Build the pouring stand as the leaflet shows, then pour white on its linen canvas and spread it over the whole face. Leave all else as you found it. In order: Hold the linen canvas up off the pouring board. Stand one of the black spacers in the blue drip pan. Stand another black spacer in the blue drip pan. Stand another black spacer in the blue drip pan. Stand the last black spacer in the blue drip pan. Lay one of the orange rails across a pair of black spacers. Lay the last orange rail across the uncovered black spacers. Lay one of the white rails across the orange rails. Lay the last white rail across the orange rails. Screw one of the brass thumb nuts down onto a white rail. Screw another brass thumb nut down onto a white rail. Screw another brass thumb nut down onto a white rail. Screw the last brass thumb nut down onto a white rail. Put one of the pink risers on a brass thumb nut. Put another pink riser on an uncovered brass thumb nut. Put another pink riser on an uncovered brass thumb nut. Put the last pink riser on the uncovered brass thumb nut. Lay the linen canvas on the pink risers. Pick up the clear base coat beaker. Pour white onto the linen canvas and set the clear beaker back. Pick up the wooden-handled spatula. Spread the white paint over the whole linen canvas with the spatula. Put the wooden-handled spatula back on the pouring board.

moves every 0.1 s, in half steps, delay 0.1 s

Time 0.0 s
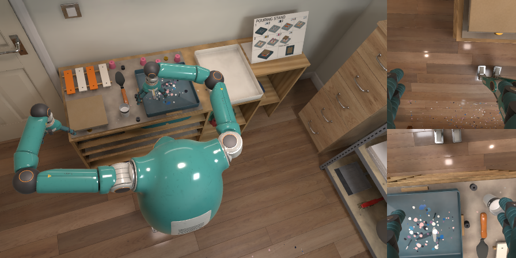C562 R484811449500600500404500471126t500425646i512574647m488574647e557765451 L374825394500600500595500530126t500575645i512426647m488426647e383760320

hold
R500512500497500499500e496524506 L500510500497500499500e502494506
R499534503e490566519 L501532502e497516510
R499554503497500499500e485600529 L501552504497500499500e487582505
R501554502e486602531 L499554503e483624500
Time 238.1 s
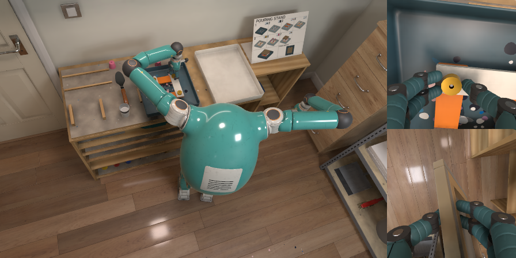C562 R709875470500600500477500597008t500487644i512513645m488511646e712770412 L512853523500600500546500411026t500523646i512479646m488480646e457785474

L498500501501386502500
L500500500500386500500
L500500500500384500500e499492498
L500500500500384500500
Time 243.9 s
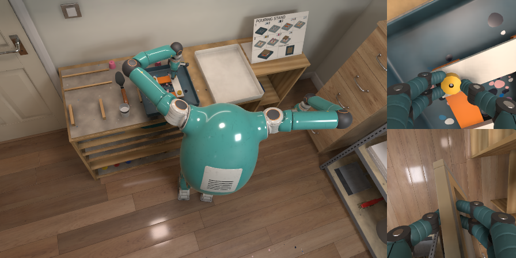C562 R709875470500600500477500597008t500487644i512513645m488511646e712770412 L512853523500600500477500403017t500519645i512485646m488485646e457784474

L502500499499570498500
hold
hold
L502500499500500500500
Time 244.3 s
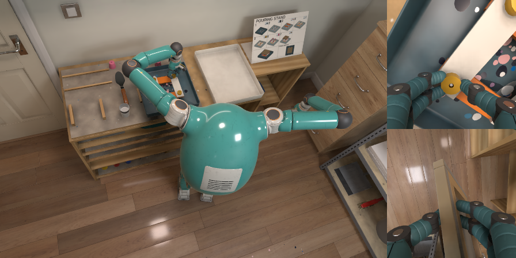C562 R709875470500600500477500597008t500487644i512513645m488511646e712770412 L512853523500600500440500420017t500519645i512485646m488485646e457785473

Lt500489496i500509497m500509497
L502500499500498500500t500496499i500503499m500503499
L502500499500496500500t500501500i500499500m500499500
L502498499500494500500t500502500i500498500m500498500
L502498499500492500500t500503500i500497500m500497500
L502500499500484500500
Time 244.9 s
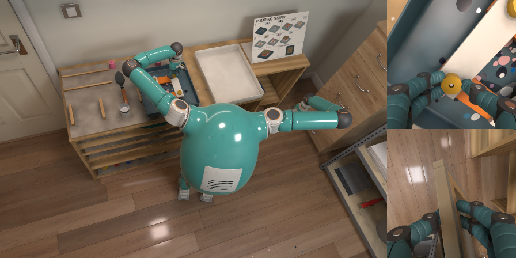C562 R709875470500600500477500597008t500487644i512513645m488511646e712770412 L512853523500600500442500418022t500522645i512483646m488483646e457785473

L500500500500470500500
L500500500500436500500t500499500e499492498
L500500500500404500500i500498500m500499500
L500500500500388500500m500497500
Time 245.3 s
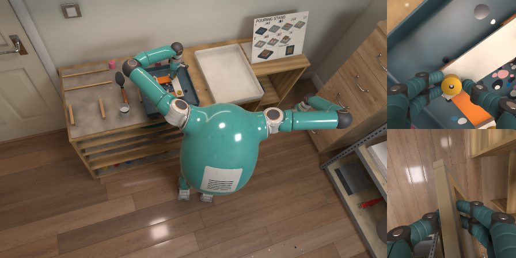C562 R709875470500600500477500597008t500487644i512513645m488511646e712769412 L512852523500600500474500404025t500523645i512481646m488481646e457784474

L500502500500384500500
L498500501500386500500
L498500501500384500500i500499500
L500500500501386502500e503494503
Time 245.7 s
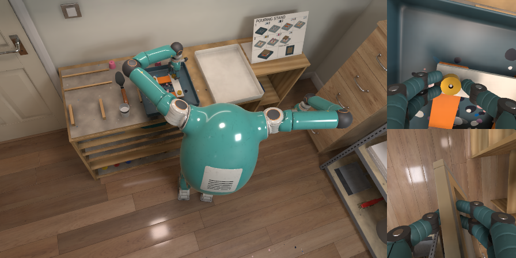C562 R709875470500600500477500597008t500487644i512513645m488511646e712769412 L512853523500600500554500416026t500522645i512479646m488479646e457785474

L501500502501386502500
L501500502500384500500t500501500
L498500501500384500500
L498500501500384500500e500496500
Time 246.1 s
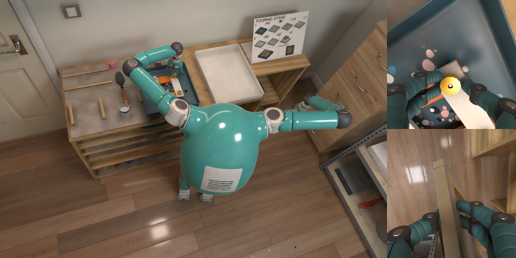C562 R709875470500600500477500597008t500487644i512513645m488511646e712769412 L512853523500600500599500485027t500522645i512479646m488479646e457784474

L498500501501384502500
L500500500501386502500
L500500500500386500500
L500500500500384500500e499492498
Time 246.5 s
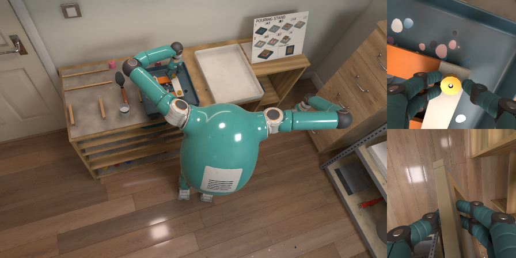C562 R709875470500600500477500597008t500487644i512513645m488511646e712770412 L512853523500600500577500564027t500523645i512479646m488478646e457784474

L498500501500384500500
L500500500501384502500
L499502498500384500500
L499500498500386500500
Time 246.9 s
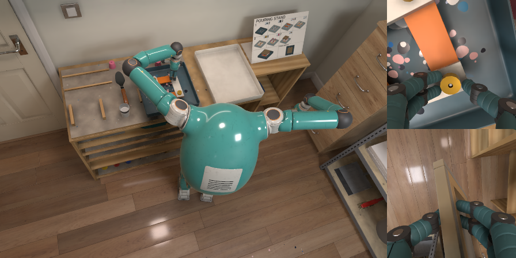C562 R709875470500600500477500597008t500487644i512513645m488511646e712769412 L512853523500600500502500600027t500523645i512479646m488478646e457783474

L497500499500386500500
L500500500500384500500e503494501
L500500500498384501500
L500500500498386501500
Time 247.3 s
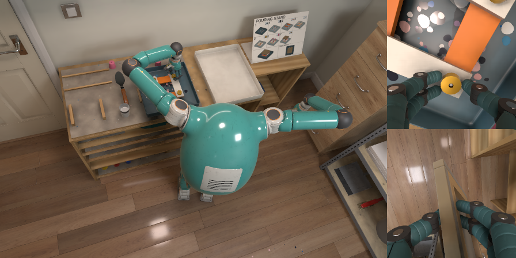C562 R709875470500600500477500597008t500487644i512513645m488511646e712769412 L512853523500600500426500568027t500523645i512479646m488478646e457783473

L501502497500386500500
L501500497501386502500
L499500498501392502500e500494500
L500500500500432500500
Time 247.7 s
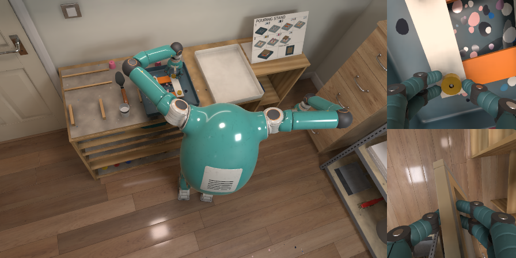C562 R709875470500600500477500597008t500487644i512513645m488511646e712769412 L512853523500600500400500491027t500523645i512479646m488479646e457783473

L500500500500474500500
hold
hold
L500500500500502500500t500496500i500503500m500503500
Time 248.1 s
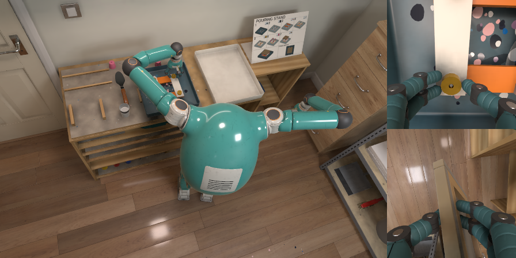C562 R709875470500600500477500597008t500487644i512513645m488511646e712769412 L512853523500600500404500471027t500523645i512479646m488479646e457782474

L500500500500506500500i500504500m500504500
L500500500500506500500t500495500
L500500500500508500500t500501500i500504500m500504500
L500500500500516500500i500504500m500501500
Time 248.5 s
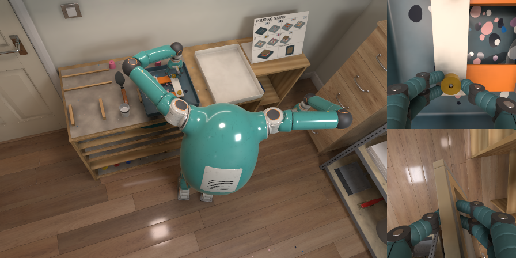C562 R709875470500600500477500597008t500487644i512513645m488511646e712769412 L512853522500600500403500474021t500520646i512482646m488481646e457782474

L501500502500530500500i500504500m500499500
L500500500499562498500t500496499i500501500m500502500
L498500501499596498500t500489497i500505498m500507498
L498500501500612500500t500484494i500509496m500511496
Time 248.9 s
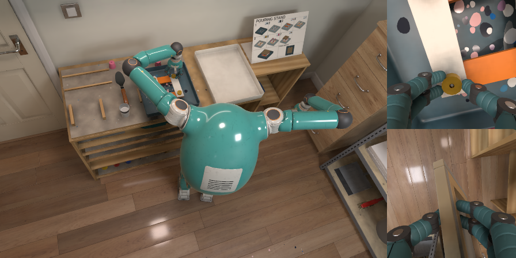C562 R709875470500600500477500597008t500487644i512513645m488511646e712769412 L512853523500600500400500508021t500521646i512484647m488482647e457782474

L501500502500614500500i500510496e503498503
L501500502500614500500t500486495i500510496m500512496
L501500502499616498500t500485495i500511496
L501500502499616498500t500484494m500513496
